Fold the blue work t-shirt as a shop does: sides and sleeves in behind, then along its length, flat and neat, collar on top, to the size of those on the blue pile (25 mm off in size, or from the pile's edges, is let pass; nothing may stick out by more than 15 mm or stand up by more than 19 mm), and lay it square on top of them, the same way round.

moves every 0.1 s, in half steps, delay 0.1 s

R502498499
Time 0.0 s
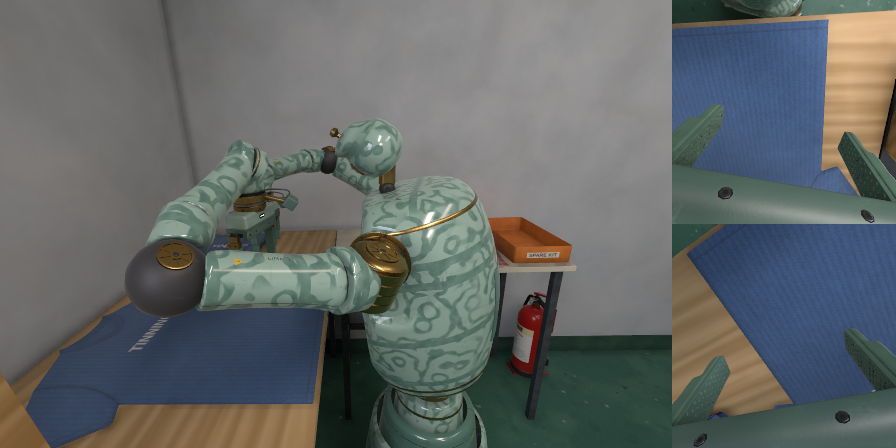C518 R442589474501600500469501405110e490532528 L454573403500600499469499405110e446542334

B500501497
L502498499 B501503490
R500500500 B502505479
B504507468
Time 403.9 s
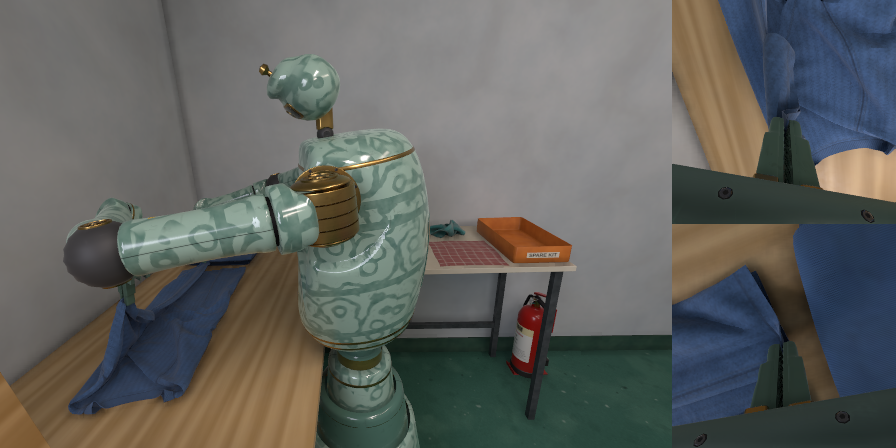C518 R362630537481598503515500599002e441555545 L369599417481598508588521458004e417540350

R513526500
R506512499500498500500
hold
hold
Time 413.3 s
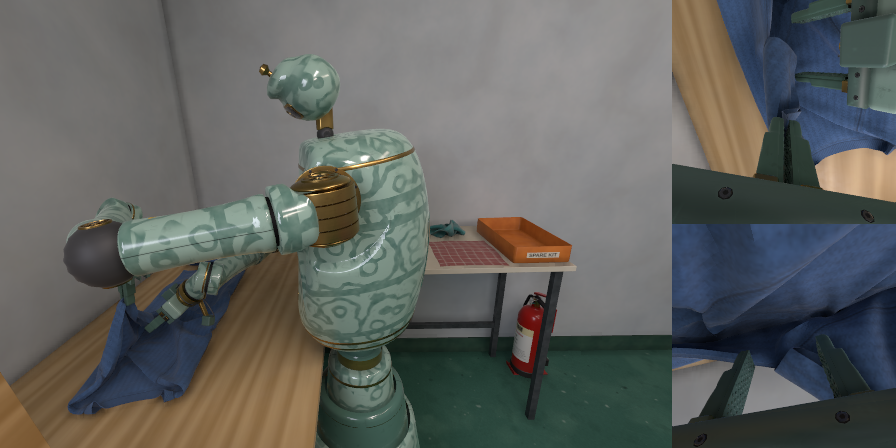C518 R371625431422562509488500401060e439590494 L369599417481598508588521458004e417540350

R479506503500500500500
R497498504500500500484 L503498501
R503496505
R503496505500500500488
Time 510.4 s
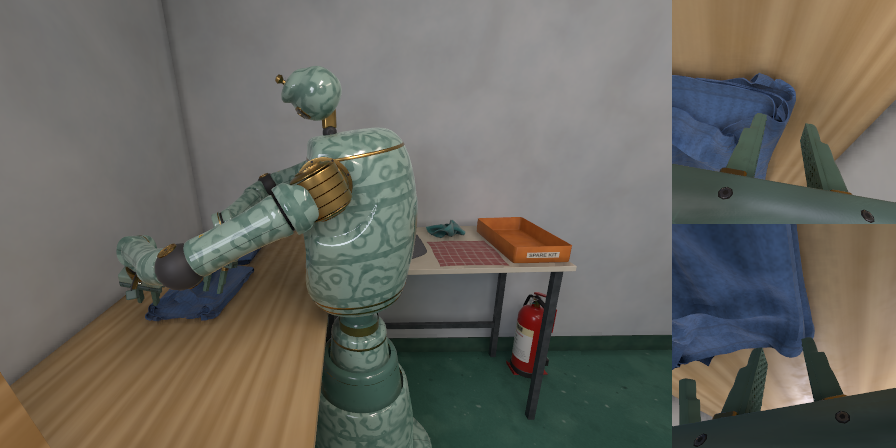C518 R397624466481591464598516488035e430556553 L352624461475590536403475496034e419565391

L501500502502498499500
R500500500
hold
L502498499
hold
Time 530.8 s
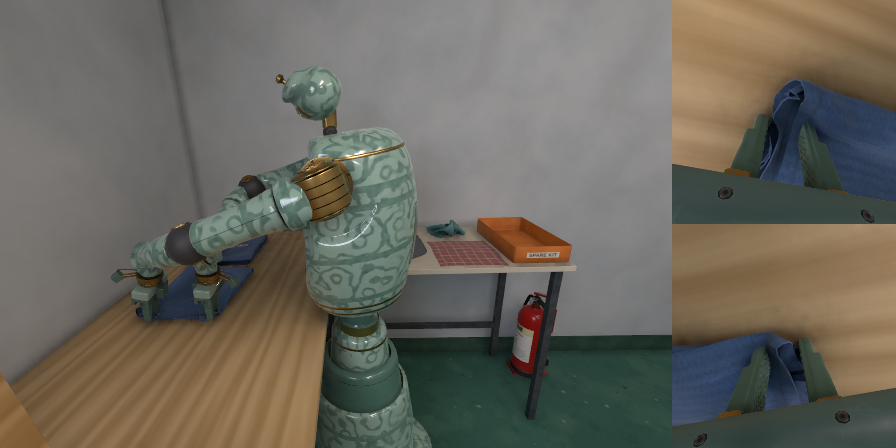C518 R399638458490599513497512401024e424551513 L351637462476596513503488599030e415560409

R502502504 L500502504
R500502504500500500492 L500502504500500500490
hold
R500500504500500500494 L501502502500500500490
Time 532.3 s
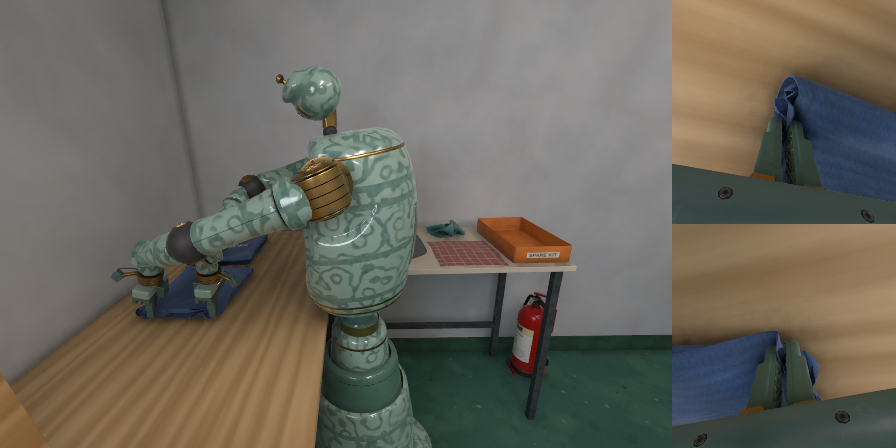C518 R399638459490599513497512401006e423551514 L351636463476596513503487599006e415559410

R501462502496500500500 L501464502498500501490
R500448504496500502500 L502448504501500502500
R501442506496500502500 L501438506
R501440506496500502500 L502438508
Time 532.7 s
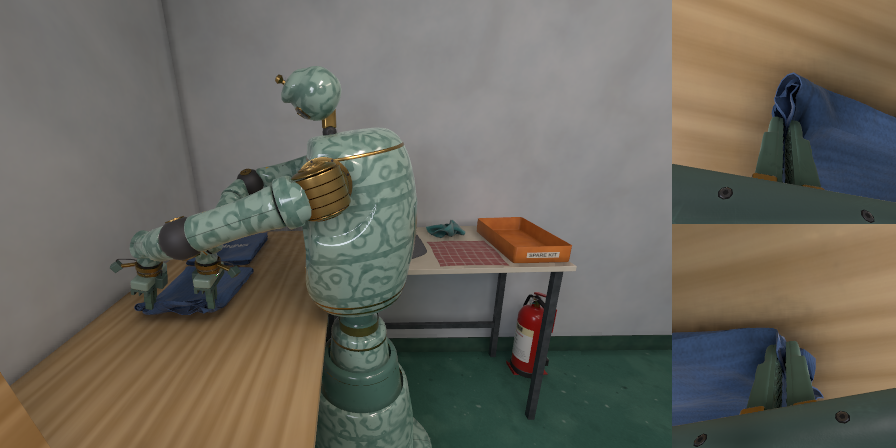C518 R398630460489599510497510401006e422547517 L351628463475596513503487599005e414556407

R500440509497500504500 L500440513501500502500
R501442511497500504500 L500444513
R501454511 L500456509503500501500
R502468508498500501500 L501468506
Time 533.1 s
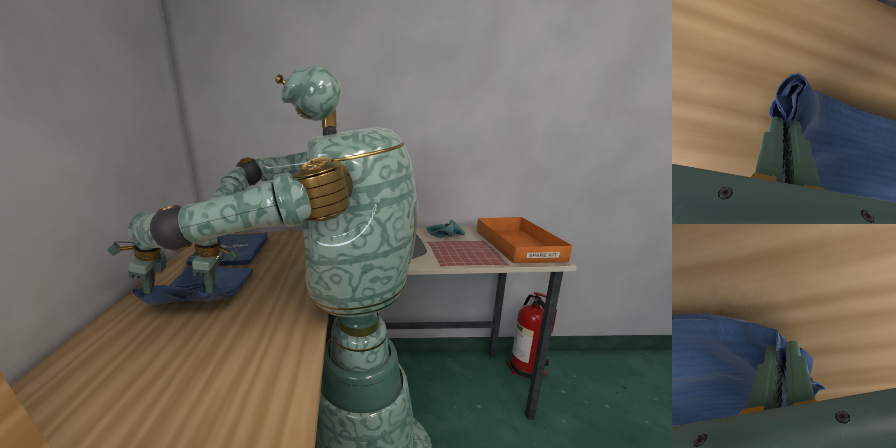C518 R398618461486599508497507400006e421538523 L351616466474596514503487599005e412549404

R500486504 L500484504
hold
R500498500
R502498499
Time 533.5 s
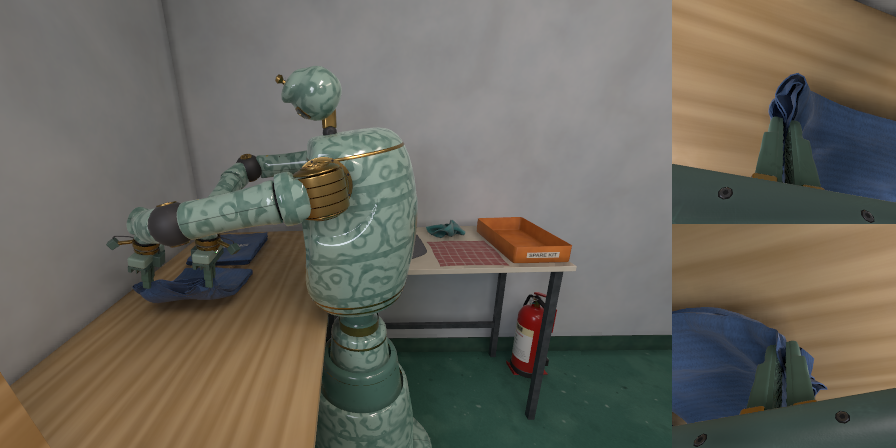C518 R398615462486599507497507400006e420535525 L350614466475596514503486599005e412547404

hold
hold
hold
R502500499
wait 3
R502486504499500503500 L500486504
R502472508 L500472509501498502500
R501466511499500503500 L501464511
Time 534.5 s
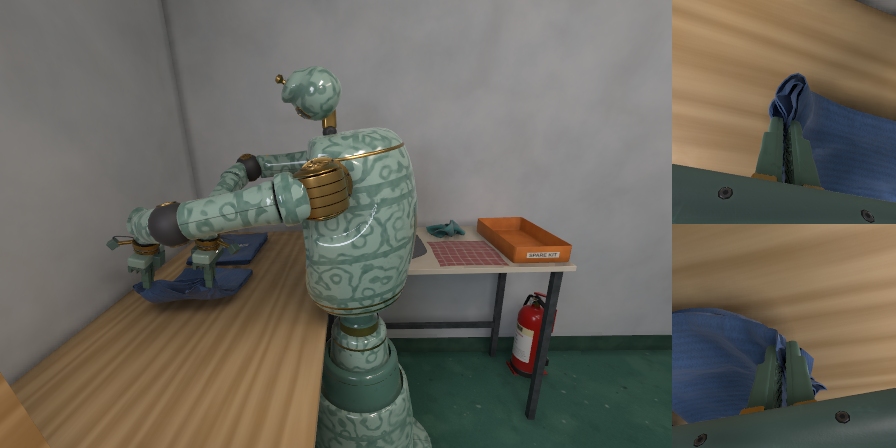C518 R398614462486599507497507400006e420534525 L350613466475596514503486599005e412546404

R501466511499500503500 L501464511504500503500
R503466510497500504500 L501466511
R502470508 L500470509
R501480506 L501480506
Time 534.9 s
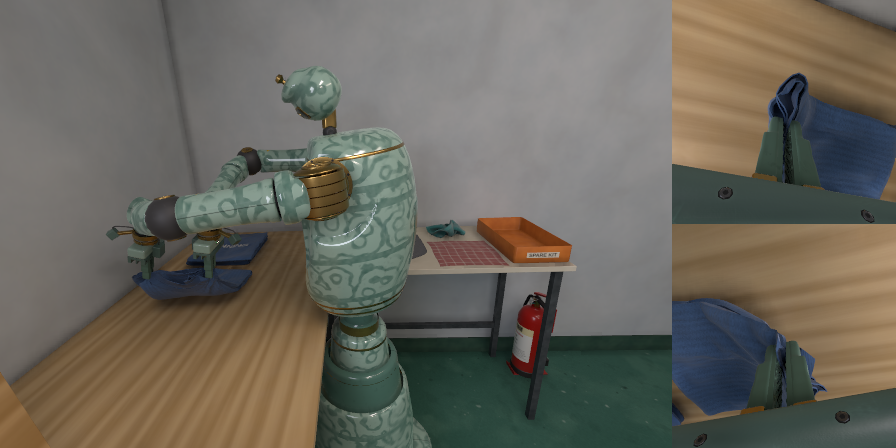C518 R398607465483598506497506400006e421529529 L350606469473595516503484599005e411543404

hold
hold
hold
hold
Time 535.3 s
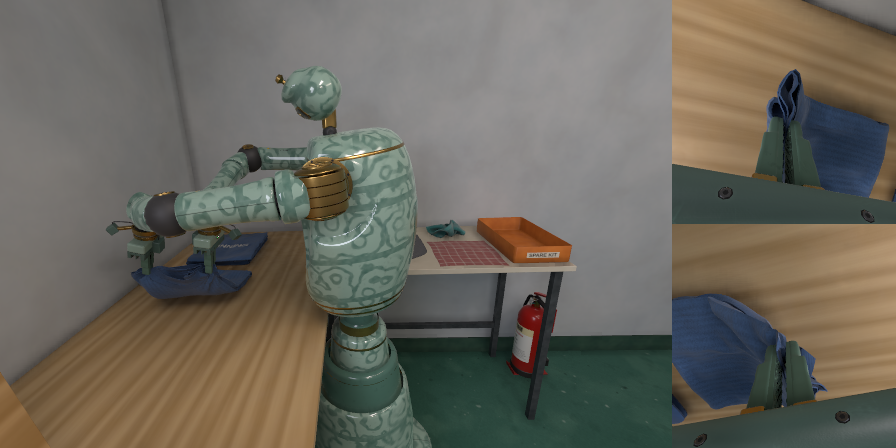C518 R398605465483598506497505400006e421528530 L350604469473595516503484599005e411541404

hold
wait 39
R501492502499500503500 L502490504501500502500
R501484506 L501482506
R502472508499500503500 L500472509503498501500
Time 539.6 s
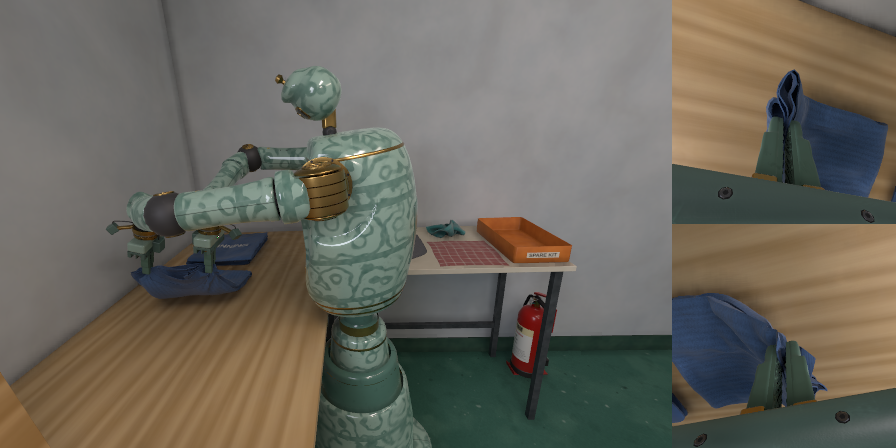C518 R398604466482598506497505400006e421527530 L350603470473595516503484599005e411541404

R502462513497500504500 L502462513503498501500
R501450515498500505500 L501450515504500503500
R502442517498500505500 L500444518504500504500
R500438518498498505500 L500440518506500504500
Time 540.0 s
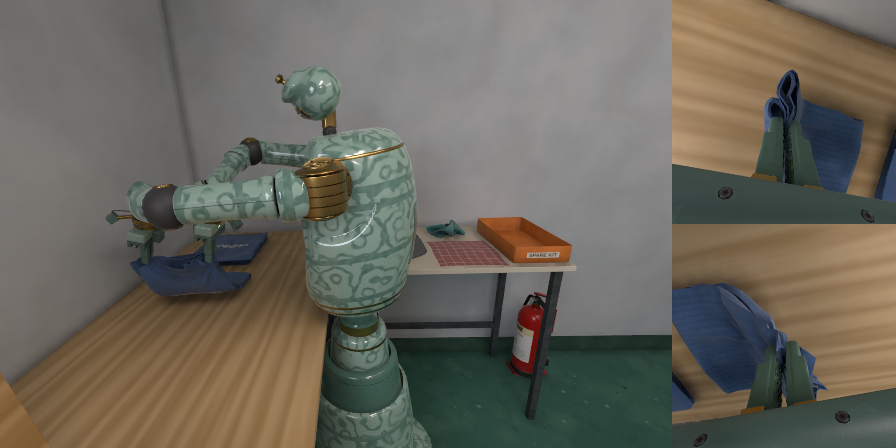C518 R398596468479598504496504400006e422522534 L350595472471594518503482598005e411538404

R500438518498500505500 L500440518505500502500
R499438516498500505500 L500438518505500502500
R501438515498500505500 L500438518504498504500
R499438516498500505500 L500438518504498504500
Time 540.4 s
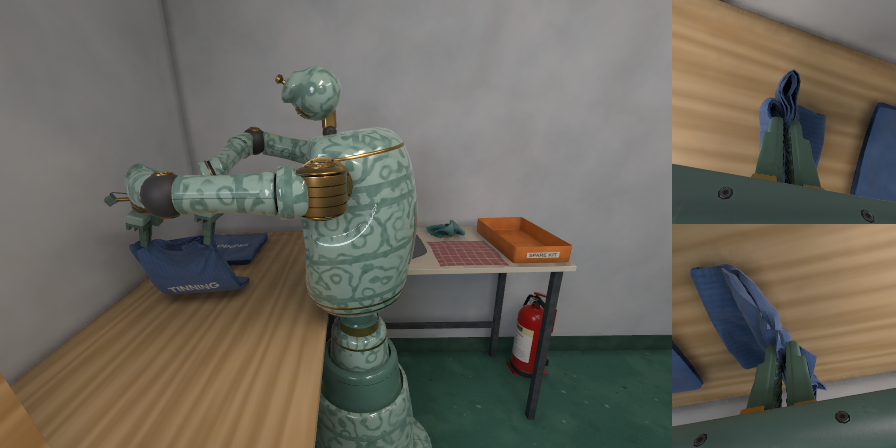C518 R398583472475597503497502400006e424513539 L350582476470593521503479598005e411532405

R500438518498500505500 L500436518504498504500
R499436516499500507500 L499438516504500504500
R500436513499500507500 L498438514504500504500
R499436512499500507500 L499438512506500504500
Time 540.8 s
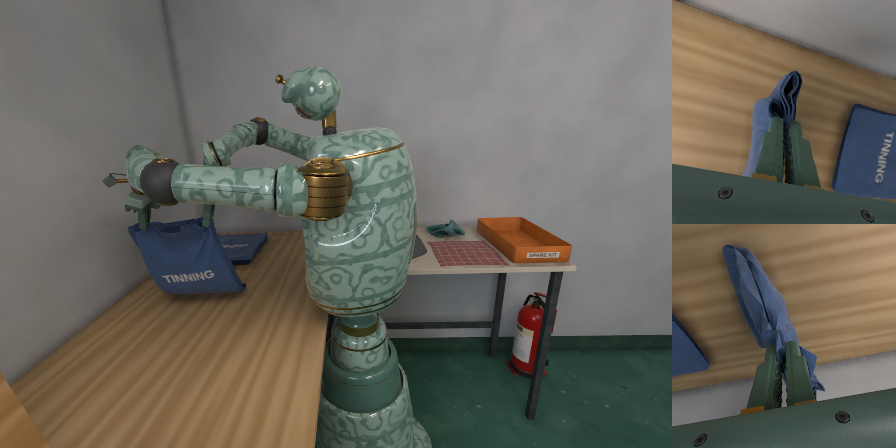C518 R397570476471596501497501400006e428505544 L350570480466591523503476597005e411525407

R498438510 L501436511507498505500
R500446509500500504500 L500442509506498504500
R501454506500500504500 L500454504505498502500
R501466502500500504500 L500466504
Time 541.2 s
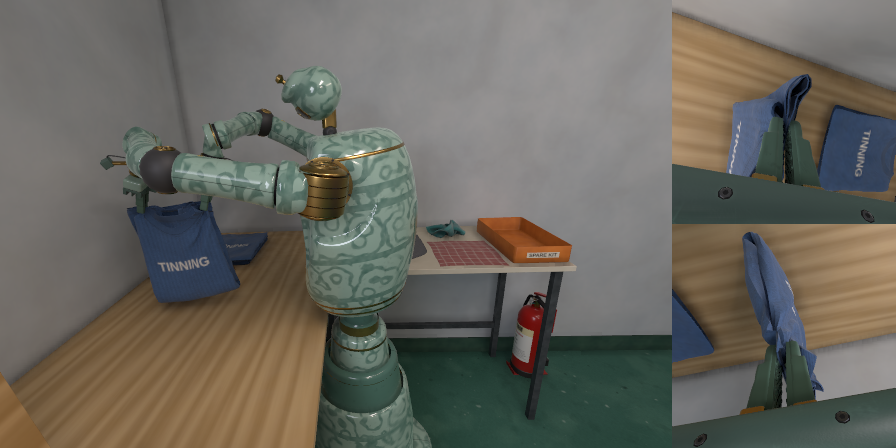C518 R397558478467594501497500400006e432498547 L349558482464589527503472596005e412519408

R500476500 L501476502503500501500
L501488502
R501496502
hold
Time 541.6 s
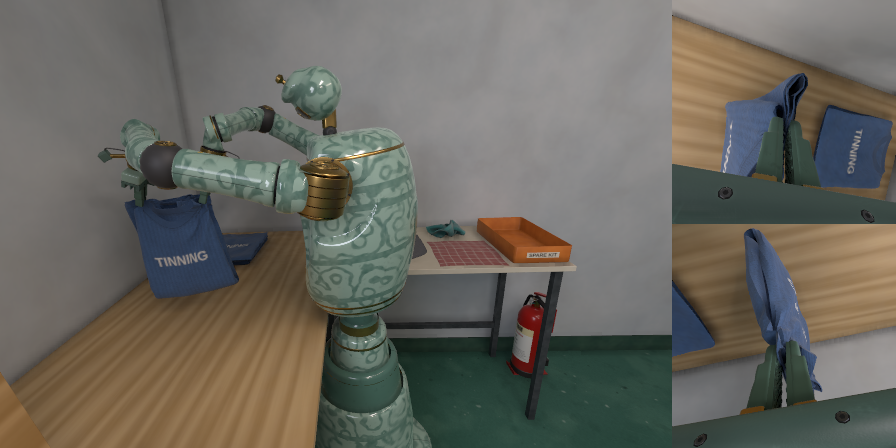C518 R397554478466594501497500400006e434496547 L349554482464589528503471596005e412517408

hold
hold
L502498499
hold
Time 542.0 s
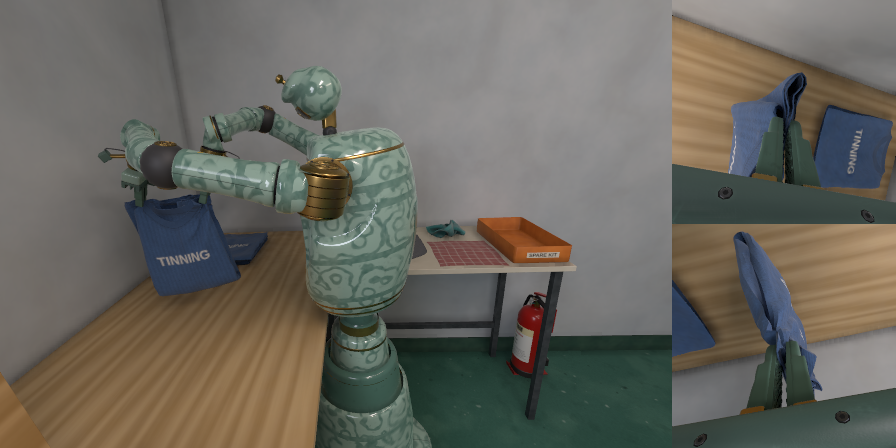C518 R396554478466594501497500400006e434496547 L349554482464589528503471596005e412517408

hold
hold
hold
hold
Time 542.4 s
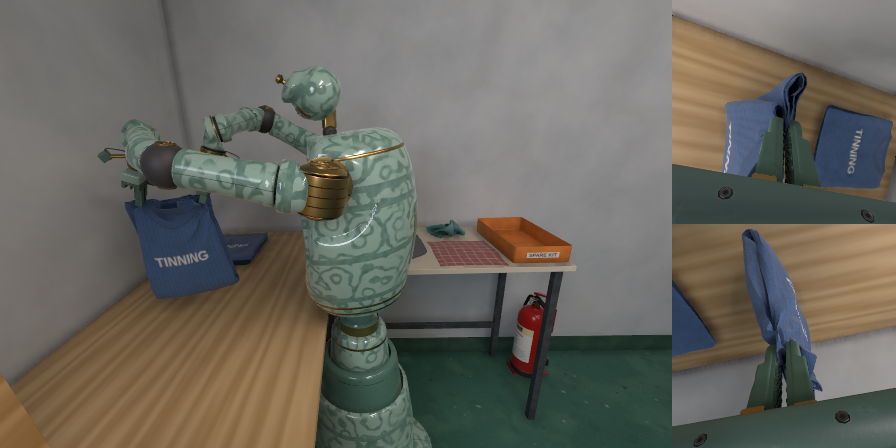C518 R396554478466594501497500400006e434496547 L349554482464589528503471596005e412517408

hold
hold
hold
hold
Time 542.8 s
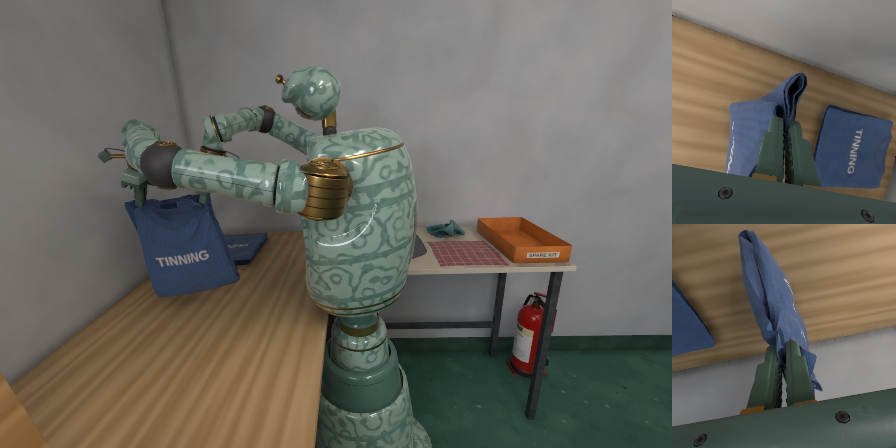C518 R396554478466594501497500400006e434496547 L349554482464589528503471596005e412517408

hold
hold
R502502504 L502502504503500501500
R501508511503500501500 L501508511505500502500
